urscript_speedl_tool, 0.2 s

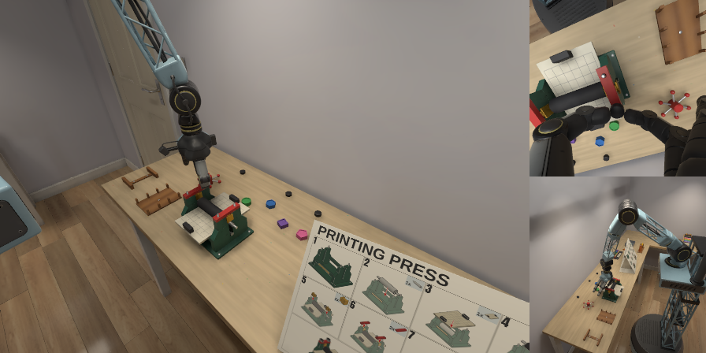R -222 494 713, 0 100 0, -40 0 92, 19, tips 0 -23 158, 30 125 157, 0 20 160, -30 125 157. Base. Camera 640, -2 56 83, 100 3 0

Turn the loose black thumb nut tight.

speedl(in_tool([0.000, 0.005, 0.003, 0.00, -0.01, -0.58]), a=5)
rq_move(236)
set_thumb([0.000, 0.007, 0.000])
set_index([0.000, 0.000, 0.000])
set_middle([0.000, -0.013, 0.000])
set_ring([0.000, 0.000, 0.000])
set_base([0.000, 0.000, 0.00])
